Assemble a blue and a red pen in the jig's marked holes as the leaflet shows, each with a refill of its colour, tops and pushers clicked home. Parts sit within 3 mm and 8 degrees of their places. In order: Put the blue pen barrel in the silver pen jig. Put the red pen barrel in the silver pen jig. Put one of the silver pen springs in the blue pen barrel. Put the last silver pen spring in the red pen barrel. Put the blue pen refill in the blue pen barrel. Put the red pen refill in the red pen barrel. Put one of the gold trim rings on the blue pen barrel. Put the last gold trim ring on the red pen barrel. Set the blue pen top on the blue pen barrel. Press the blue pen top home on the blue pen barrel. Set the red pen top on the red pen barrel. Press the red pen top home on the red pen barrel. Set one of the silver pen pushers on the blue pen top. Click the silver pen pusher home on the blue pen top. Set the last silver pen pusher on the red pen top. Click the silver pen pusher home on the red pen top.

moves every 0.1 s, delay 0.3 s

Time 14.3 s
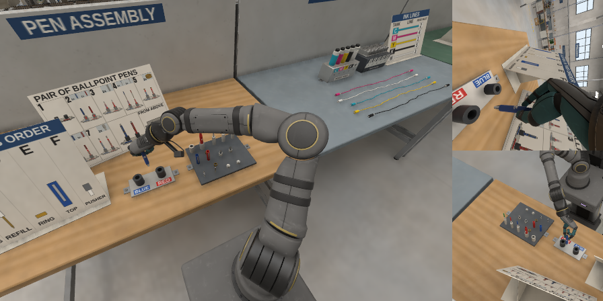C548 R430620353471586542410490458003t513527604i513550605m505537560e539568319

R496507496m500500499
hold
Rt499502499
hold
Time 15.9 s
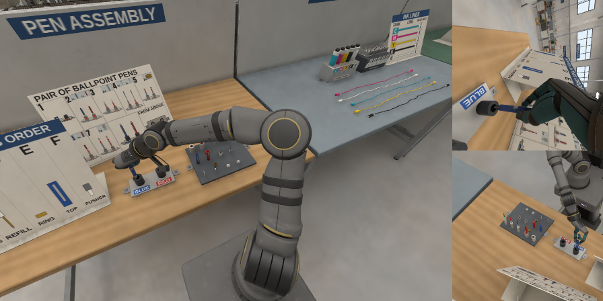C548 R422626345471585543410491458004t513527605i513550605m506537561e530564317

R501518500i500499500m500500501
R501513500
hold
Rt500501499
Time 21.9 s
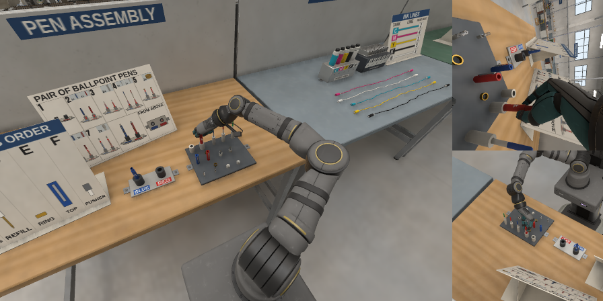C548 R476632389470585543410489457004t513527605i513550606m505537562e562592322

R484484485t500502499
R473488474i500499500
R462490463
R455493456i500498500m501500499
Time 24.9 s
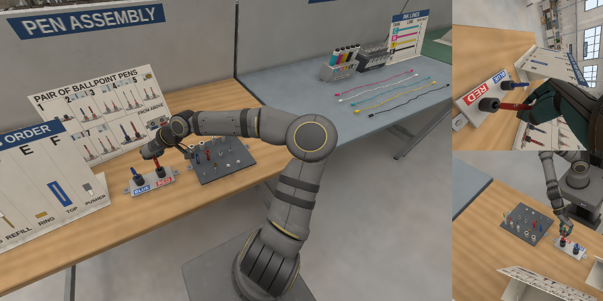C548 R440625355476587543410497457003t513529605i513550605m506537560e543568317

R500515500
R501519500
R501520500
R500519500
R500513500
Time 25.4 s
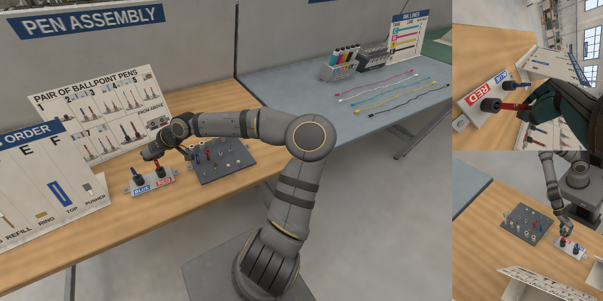C548 R440628355476587543410497457003t513529605i513550605m506537560e543568318

hold
hold
hold
Ri500499500
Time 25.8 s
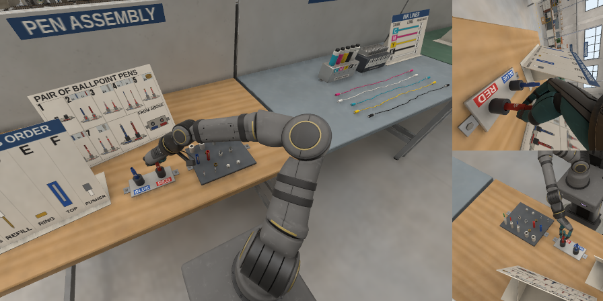C548 R440634355476587543410497457003t513529605i513550605m506537560e542570319

Rt500501500
Rt500499500i500501500
Rt500498500i500501500
Rt500497500i500502500
Rt500497500i500503500
Rt500494500i500506500m500500501
Ri500504500
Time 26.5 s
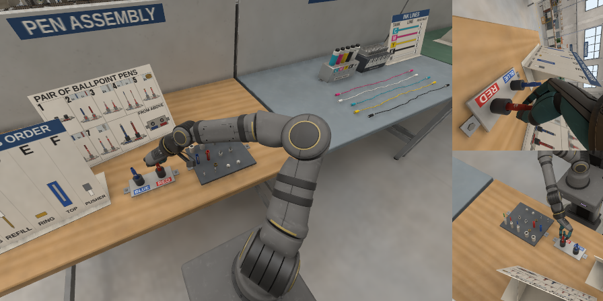C548 R440635355476587543410497457005t513527605i513552605m506537560e542570319

Ri500503500
Rm500500501
R500498501
R500492501
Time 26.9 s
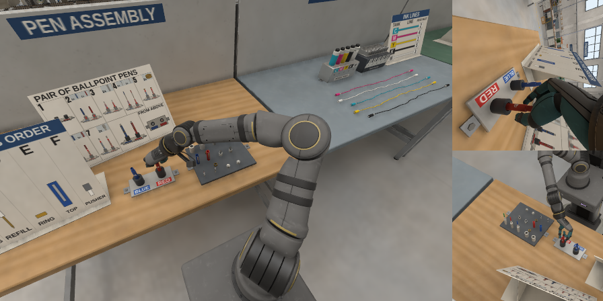C548 R440635355476587543410497457013t513521605i513557605m506537561e542570319

R500484501
R500476500
R501473500
R500479500
R500488500
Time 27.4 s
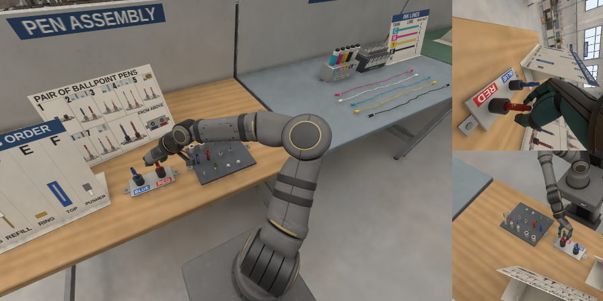C548 R440632355476587543410497457013t513521605i513557605m506537562e543569319

hold
hold
hold
Ri499501500
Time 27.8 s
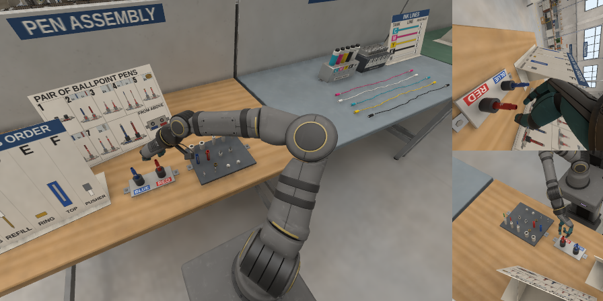C548 R440625355476587543410497457013t513521605i513557605m506537562e543568317

Rt500497501i499505501
Rt500487502i499515502
Rt500476500i500525500
Rt500473498i500526498
Rt500479497i501518497
hold
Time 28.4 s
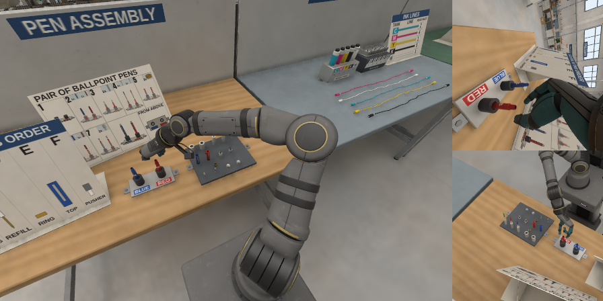C548 R440625355476587543410497457020t512518606i512562606m506537562e543568317

hold
hold
R503498501501500501500t501502501i500498501
R505498501501499501500t501507501i500492501
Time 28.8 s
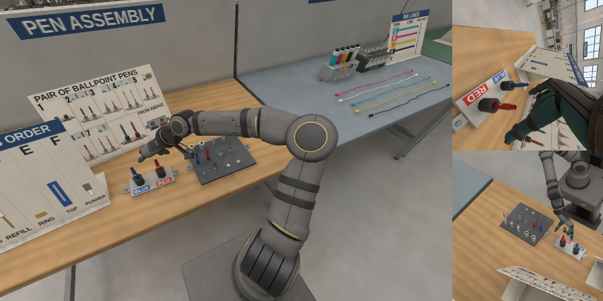C548 R440625355476587543410497457059t512491604i513588604m506537562e543568317

R510499500502499501500t501510497i500489496
R515501500503498502500t500511494i500488492
R521503499505498502500i500489486
R526506499506497503500t500504495i500490490
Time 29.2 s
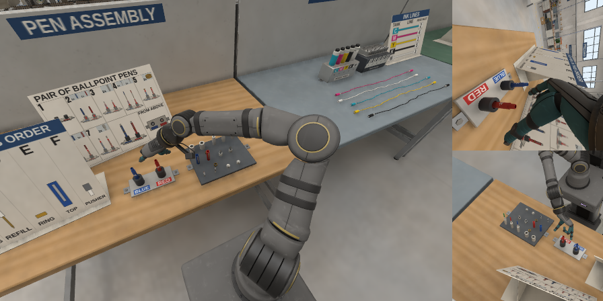C548 R441625355475586544410496457055t513493604i513583605m506537562e544568317

R531509499507497503500t497499492i501490494
R534512499508496504500i501490498
R535513498509496504500t499500488i501489500
R536514498509496504500t499506492i501489500
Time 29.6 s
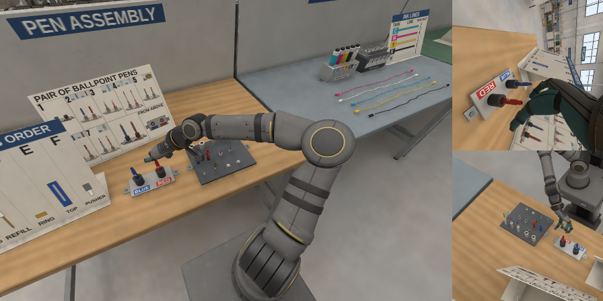C548 R447626355472583548411497454032t513508607i513568592m506537562e551569314

R536514498509496504500t500510495i500495500
R536515499508496504500t501510497i501496500
R535516499508496504500t501509499i500498500
R535517499508496504500t501510499
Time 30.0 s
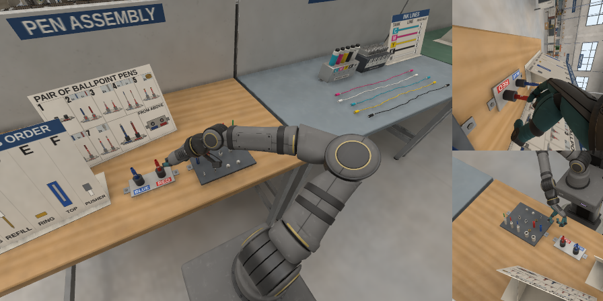C548 R459630354466576555413497450024t513510593i514555592m506537562e563575310

R533517499508496503500t501506500
R530516499508496503500t500498499i500498499
R525515499t500498500i500500499
R519513499t500502500i500501500
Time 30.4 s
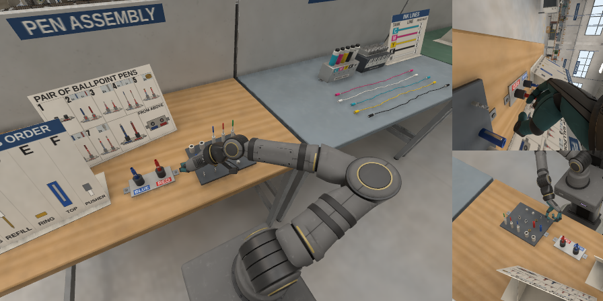C548 R472636354459568561416498445010t514523591i515553592m506537562e578589301

R513511500i500501500
R508510500500500500500t501505500i500500501
R504511500t500500499i500498500
R502513500m500499499
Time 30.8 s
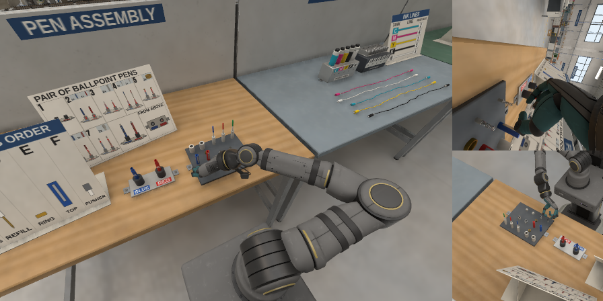C548 R478640354456564563418500443010t514522591i515553591m506537562e582596297

R501513501t500499500i500499500m500500501
R500511501t500501500m499500500
R500507501m500500499
Rt500502500i500501500m500500501
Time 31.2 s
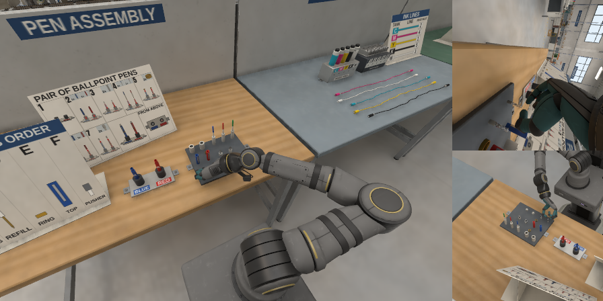C548 R480644353456564563418500443008t514524590i515552591m506537561e583599295

Rm500500501
hold
hold
hold
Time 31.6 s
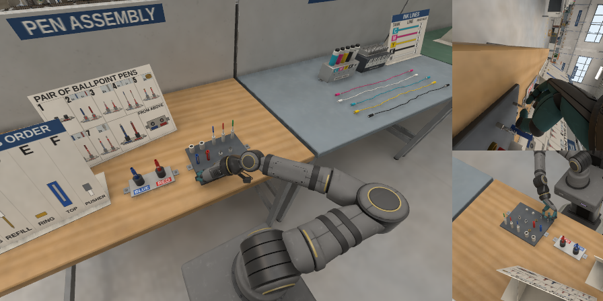C548 R480646354456564563418500443007t514525590i515552592m506537562e583600296

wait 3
Rt500504500i500495500
hold
Rt500504500
Rt500503500i501495500
Ri501495500
Rt500503500i501495500
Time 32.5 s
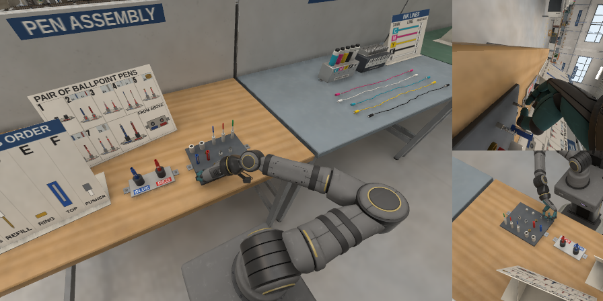C548 R480646354456564563418500443002t515529590i515549592m505537562e583600296

Rt500503500
Rt500501500i500499500
Rt500500499i500499499m500500499
hold
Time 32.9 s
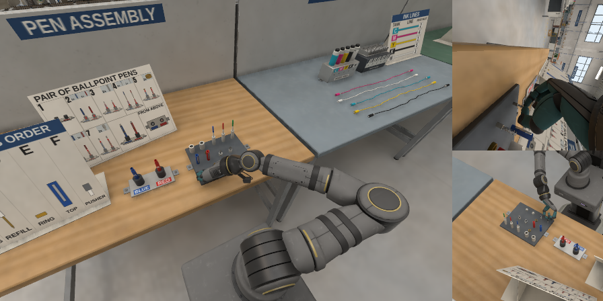C548 R480646354456564563418500443000t515531591i516544592m505537562e583600296

R499499501m500500498
R499496501
R499491500
R497488500
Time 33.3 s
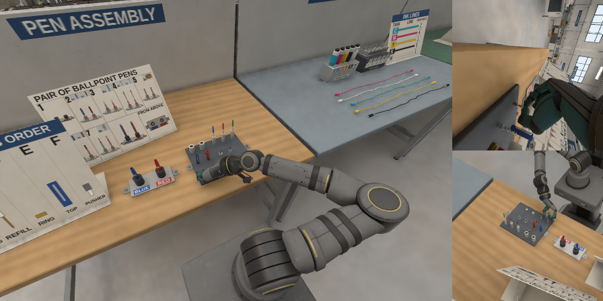C548 R480646354456564563418500443000t514531590i516544592m505537561e583600296

R489485499
R477482498
R462479496
R448477494
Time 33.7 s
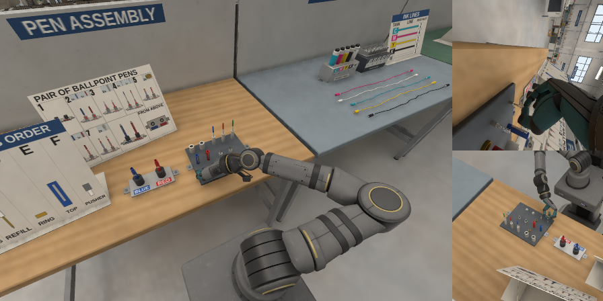C548 R479643354456564563418500443000t514531590i516544592m505537560e583599296

R439476492
R435476491
R433476491
R433477491
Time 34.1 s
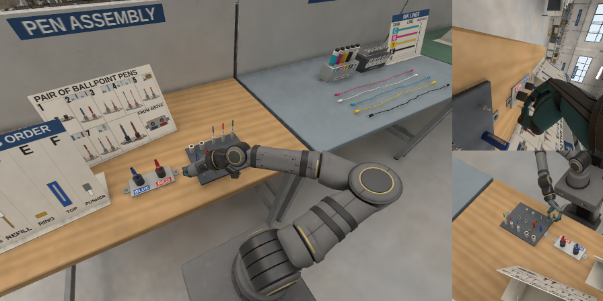C548 R464636352457565563418500443000t514531590i516544592m505537560e573585305

R432478492
R433479492
R438482492
R446486493i500499499
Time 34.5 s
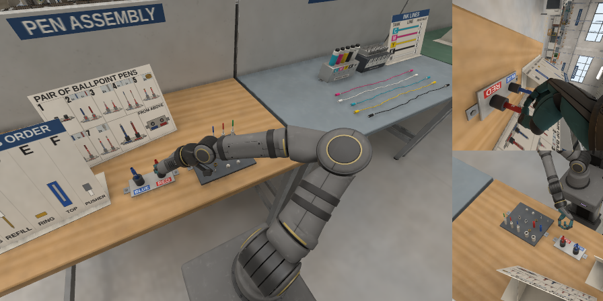C548 R445629349457565563418500443000t514531590i516544592m505537560e559573312

R460493495
R476501498
R490505500
R497505500i500499500
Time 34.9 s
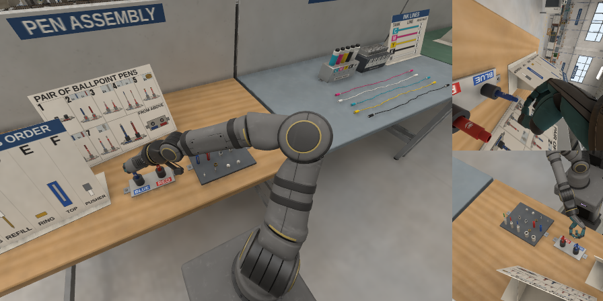C548 R425624347457565563418500443000t514531590i516544592m505537560e538563314

hold
hold
hold
hold
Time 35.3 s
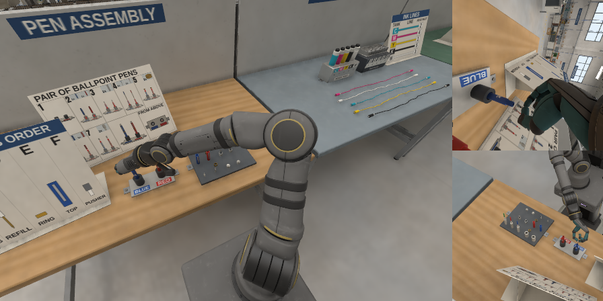C548 R421625346456564563418500443000t514531590i516544592m505537560e531562314

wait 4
R501501501
R502502502
R502503502
hold
hold
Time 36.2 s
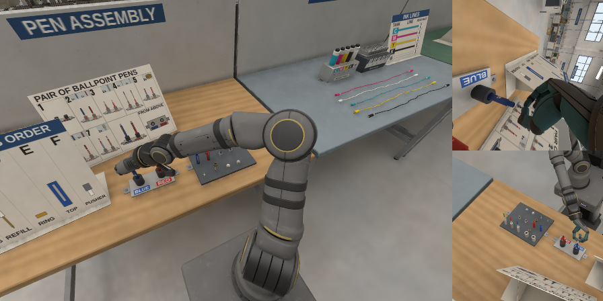C548 R421625346456564563418500443000t514531590i516544592m505537560e531562314

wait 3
R500499500
hold
hold
R500502500
R500504500
R500506500
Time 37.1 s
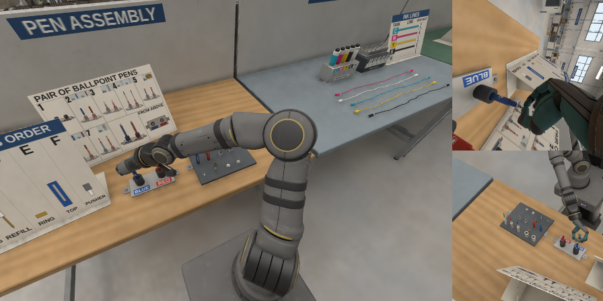C548 R421626347456564563418500443000t514531590i516544592m505537560e531562314

R500507500
hold
hold
R500501500
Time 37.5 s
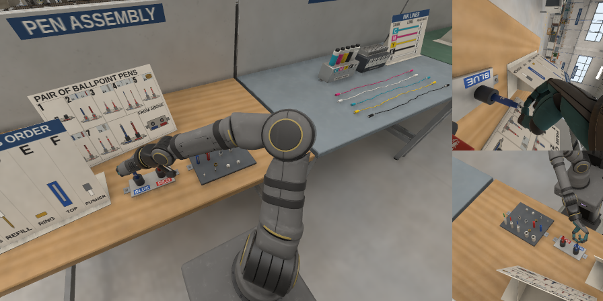C548 R421627346456564563418500443000t514531590i516544592m505537560e531562314

hold
hold
hold
hold
hold
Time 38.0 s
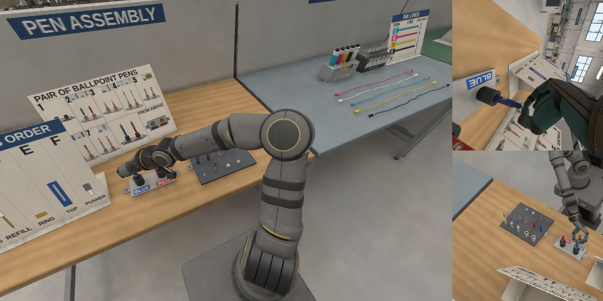C548 R421628346456564563418500443000t514531590i516544592m505537560e530562315

Ri500499500
Rt500499500i500501500
Rt500498500i500502500
Rt500497500i500503500
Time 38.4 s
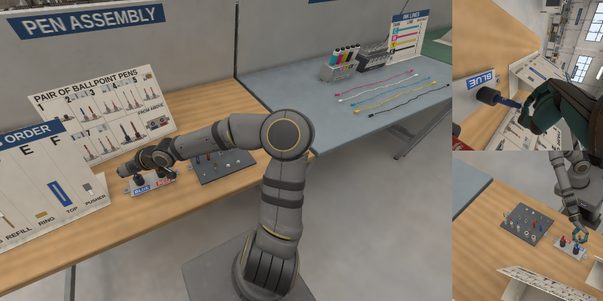C548 R421628346456564563418500443000t514531590i516544592m505537560e530562315

Rt500494500i499509500m500500501
Rt500496500
Rt500498500i499506500m500500502
hold
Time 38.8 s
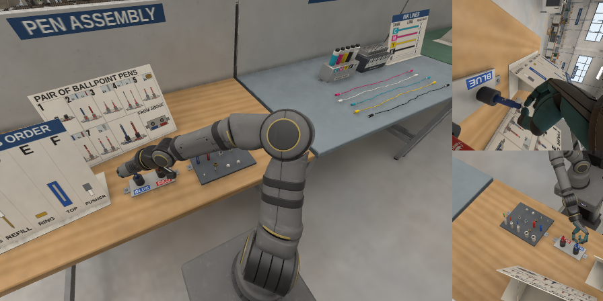C548 R421628346456564563418500443000t514529590i516546592m505537560e530562315

hold
R502497501
R503493501
R511491502500501500500
R523493505500502500500
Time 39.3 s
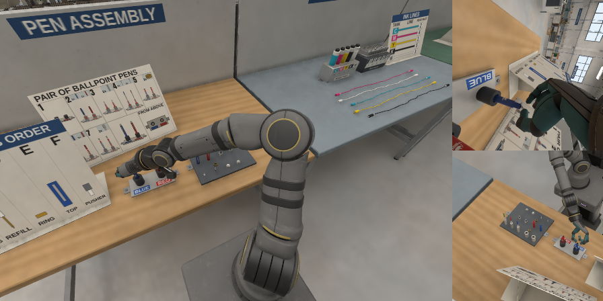C548 R421628346456564563418500443007t514526590i515553592m505537562e530562315

R537497507500503500500
R550502509500503500500
R558507511500504500500
R562510512500504500500
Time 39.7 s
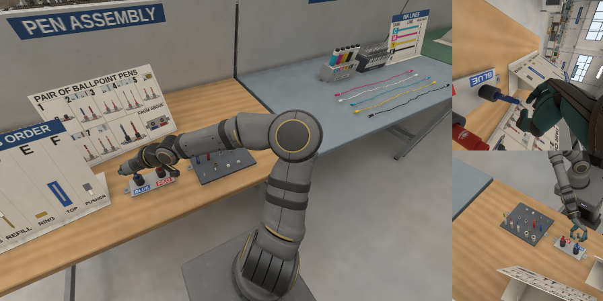C548 R427626347458564564417500445007t514526590i515553592m505537562e537562313

R564512512500505500500
R564512512500505500500
R564514511500505500500
R563515512500505499500
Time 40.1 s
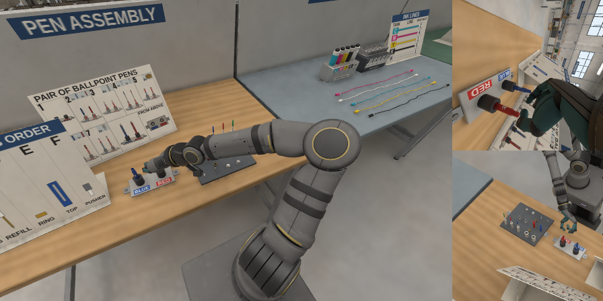C548 R444628350460564565415500448007t514526590i515553592m505537562e550565310

R563516512500504499500
R562517512500504499500
R559518511499504500500
R553518510
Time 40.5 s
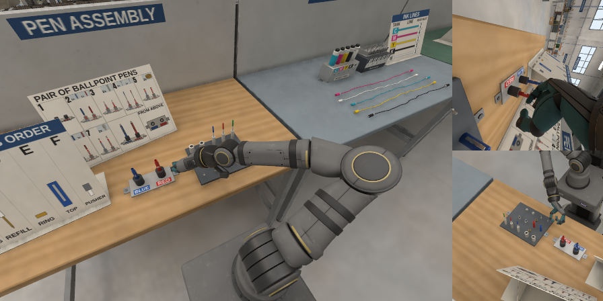C548 R468633355464564568411500454007t514526590i515553592m505537562e573580300

R542517507499502500500
R529516505
R516516503
R507518502
